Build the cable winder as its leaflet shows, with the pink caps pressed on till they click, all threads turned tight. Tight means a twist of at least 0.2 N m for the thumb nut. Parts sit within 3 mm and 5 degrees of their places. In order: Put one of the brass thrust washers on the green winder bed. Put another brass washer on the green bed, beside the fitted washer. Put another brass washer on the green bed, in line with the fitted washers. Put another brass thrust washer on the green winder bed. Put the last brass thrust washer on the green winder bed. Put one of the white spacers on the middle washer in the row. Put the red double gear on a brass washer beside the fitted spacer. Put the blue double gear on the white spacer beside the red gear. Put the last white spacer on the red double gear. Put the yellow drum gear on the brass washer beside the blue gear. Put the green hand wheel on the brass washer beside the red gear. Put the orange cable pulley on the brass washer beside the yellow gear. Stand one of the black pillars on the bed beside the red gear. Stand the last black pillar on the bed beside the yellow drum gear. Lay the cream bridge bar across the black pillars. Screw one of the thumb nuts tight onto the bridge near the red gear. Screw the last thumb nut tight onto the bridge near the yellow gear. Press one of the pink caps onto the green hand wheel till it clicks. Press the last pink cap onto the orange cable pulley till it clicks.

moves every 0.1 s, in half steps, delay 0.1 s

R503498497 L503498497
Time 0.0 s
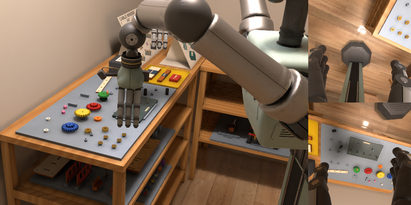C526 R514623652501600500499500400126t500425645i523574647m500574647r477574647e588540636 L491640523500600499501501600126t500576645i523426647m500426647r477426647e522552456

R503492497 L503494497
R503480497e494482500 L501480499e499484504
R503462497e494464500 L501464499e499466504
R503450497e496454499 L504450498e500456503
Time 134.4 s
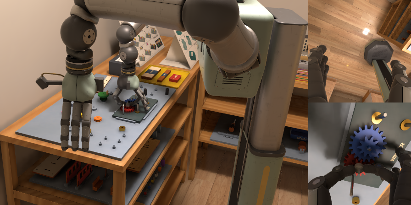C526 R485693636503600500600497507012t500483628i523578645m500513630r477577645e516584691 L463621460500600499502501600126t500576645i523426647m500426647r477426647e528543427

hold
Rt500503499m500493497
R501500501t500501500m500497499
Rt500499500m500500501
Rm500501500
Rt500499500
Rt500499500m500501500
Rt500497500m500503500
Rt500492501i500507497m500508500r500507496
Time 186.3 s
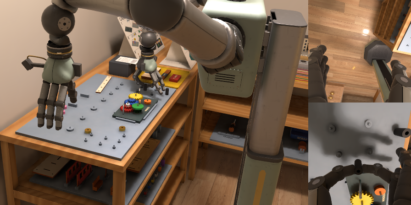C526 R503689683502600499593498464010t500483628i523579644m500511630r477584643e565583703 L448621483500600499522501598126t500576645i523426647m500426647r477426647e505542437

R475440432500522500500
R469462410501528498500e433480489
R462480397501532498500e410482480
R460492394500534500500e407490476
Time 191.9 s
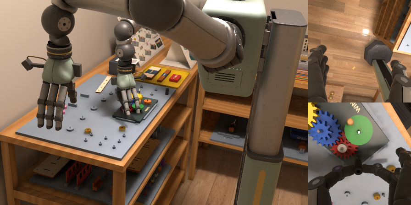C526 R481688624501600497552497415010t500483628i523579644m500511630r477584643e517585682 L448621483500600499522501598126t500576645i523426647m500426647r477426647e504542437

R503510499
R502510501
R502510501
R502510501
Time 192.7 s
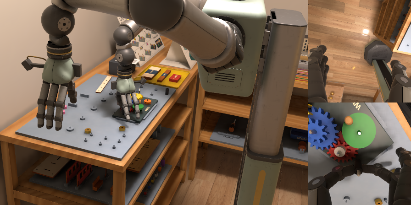C526 R481692624501600497552497414010t500483628i523579644m500511630r477584643e517588682 L448621483500600499522501598126t500576645i523426647m500426647r477426647e504542437

R502512501
R503510502
Rt500504499i500499501m500491495
hold
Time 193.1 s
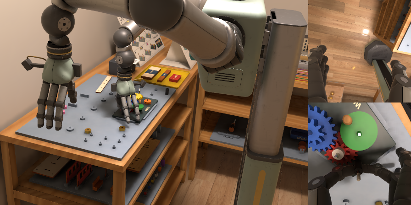C526 R481694624501600497552497415010t500483628i523579644m500511630r477584643e516589681 L448621483500600499522501598126t500576645i523426647m500426647r477426647e504542437

R502502501
hold
Rt500503499m500494497r500504497
Rt500501500m500498499r500502499
Rt500499500m500500501r500501500
Rm500501500
Rt500499500
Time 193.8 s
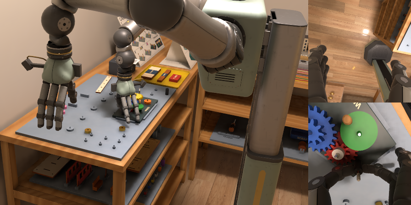C526 R481694624501600497552497415012t500482628i523578645m500511630r477584643e516589681 L448621483500600499522501598126t500576645i523426647m500426647r477426647e504542437

Rt500499500m500501500
Rt500497500i500505498m500504500r500503498
Rt500492501i500511494m500510500r500508495
Rt500492500i500516490m500511500r500513491
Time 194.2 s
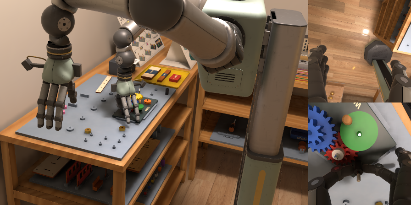C526 R481695624501600497552497415014t500481628i523579645m500513630r477584643e516589681 L448621483500600499522501598126t500576645i523426647m500426647r477426647e504542437

Rt500496500i500517489m500507500r500513491
Rt500499500i500513491m500503501r500510492
Rt500501500i500509493r500507494
R502496501i500505496r500504497
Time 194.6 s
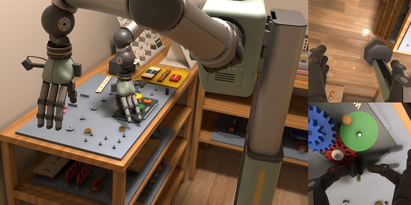C526 R481695624501600497552497415030t500475628i523599633m500522630r477597634e516589681 L448621483500600499522501598126t500576645i523426647m500426647r477426647e504542437

R502492501r500504496
R503484499r500504496
R503462499i500503497r500503497
R503444502e501466503
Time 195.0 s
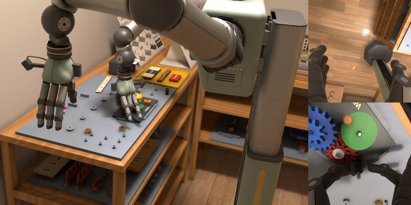C526 R481692624501600497552497414029t500476629i523601631m500522631r477601630e517587682 L448621483500600499522501598126t500576645i523426647m500426647r477426647e504542437

R506438506
R514444512i500504497
R526464531i500503497
R540482551i500503497
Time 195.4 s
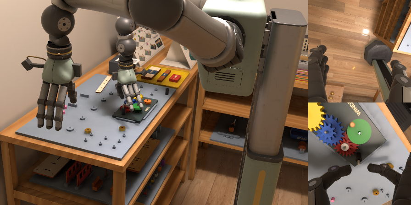C526 R483680626501600497552497415029t500476629i523601631m500522631r477602629e522580686 L448621483500600499522501598126t500576645i523426647m500426647r477426647e504541437

R557494570500498500500i500501499
R565498584
R571500589
R571500589
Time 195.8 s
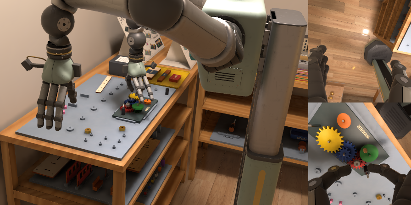C526 R493679640501600497553497415029t500476629i523603629m500522631r477602629e536580695 L448621483500600500522501598126t500576645i523426647m500426647r477426647e504541437

R572500590501498498500
R571500589
R571504589
R571512589
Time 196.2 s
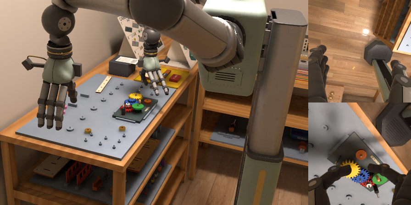C526 R510679662501600497553497416029t500476629i523603629m500522631r477602629e569582703 L448621483500600499522501598126t500576645i523426647m500426647r477426647e504541437

R570528587502498501500
R567540585
R555544569
R542542555e542508492
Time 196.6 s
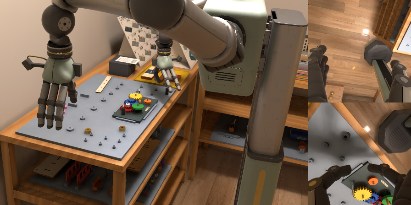C526 R524686680501600498554497416029t500476629i523603629m500522631r477602629e588584702 L448621483500600499522501598126t500576645i523426647m500426647r477426647e504541437

R525528533e525508493
R513512514
R505502503
R503500499
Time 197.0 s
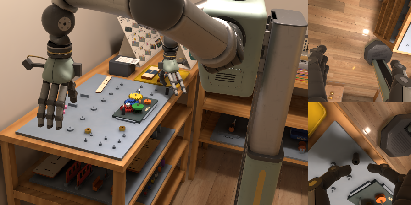C526 R529691687501600498554498416029t500476629i523603629m500522631r477602629e592585701 L448621483500600499522501598126t500576645i523426647m500426647r477426647e504542437

hold
hold
hold
R501502505
R501508510
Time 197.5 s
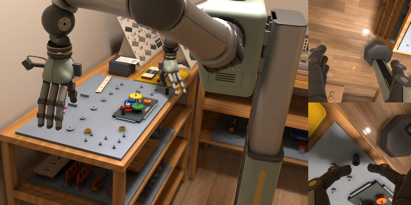C526 R529691687501600498554498416029t500476629i523603629m500522631r477602629e592585701 L448621483500600499522501598126t500576645i523426647m500426647r477426647e504542437

R501516505
R502522501
R503520499
R500514500
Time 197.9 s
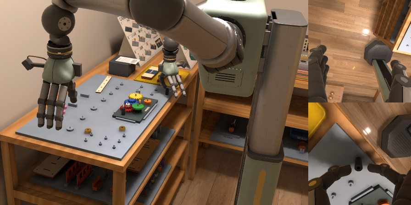C526 R529695688501600498554498416029t500476629i523603629m500522631r477602629e590585702 L448621483500600499522501598126t500576645i523426647m500426647r477426647e504542437

hold
hold
hold
R503498499t500503501m500496500
R504498500t500505501m500495500
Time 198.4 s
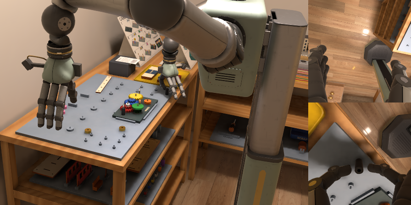C526 R529697688501600498554498416029t500476629i523603629m500522631r477602629e590585702 L448621483500600499522501598126t500576645i523426647m500426647r477426647e504542437

Rt500505500m500495500
Rt500504500m500495500
Rt500503500m500495500
Rt500503500m500495500
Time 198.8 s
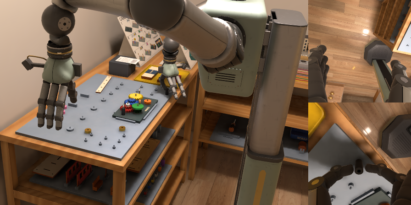C526 R529697689501600498554498416020t500480629i523603629m500517631r477602629e590585702 L448621483500600499522501598126t500576645i523426647m500426647r477426647e504542437

Rt500503500m500495500
Rt500504500m500495500
Rt500500499m500499499
Rt500501498i500498502m500497497r500499501
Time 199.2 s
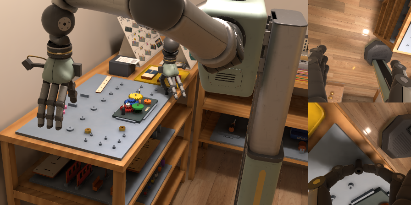C526 R529697688501600498554498416013t500482630i523603629m500513631r477602629e590585702 L448621483500600499522501598126t500576645i523426647m500426647r477426647e504542437

Rt500503497i500494505m500494496r500495504
Rt500504497m500492496r500494505
Ri500494505r500494505
Rt500505498i500494505m500493497r500494505
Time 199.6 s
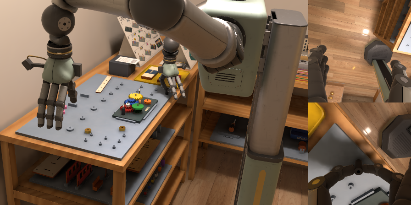C526 R529697689501600498554498416011t500483628i523598633m500511630r477598633e590585702 L448621483500600499522501598126t500576645i523426647m500426647r477426647e504542437

Ri500494505m500493497r500494505
Ri500493505r500493505
R501492498r500493504
R501482498m500492496r500493504
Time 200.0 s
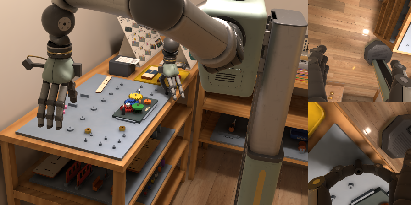C526 R529697688501600498554498416010t500483628i523592638m500511630r477592637e590585702 L448621483500600499522501598126t500576645i523426647m500426647r477426647e504542437

R501460498500498500500i500497502r500493504
R499438495500496500500i500496502r500493504
R483428486500490500500
R466430476500482500500r500495502
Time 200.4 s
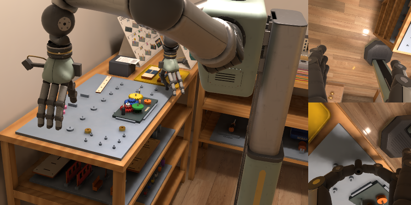C526 R528686688501600498556498417010t500483628i523586641m500511630r477583643e593584701 L448621483500600499522501598126t500576645i523426647m500426647r477426647e504542437

R440448461500468500500i500496502
R419468448500456500500i500496502r500497501
R408484442501452498500e378484511
R408494440500450500500i500496502e373480500 Le499496502
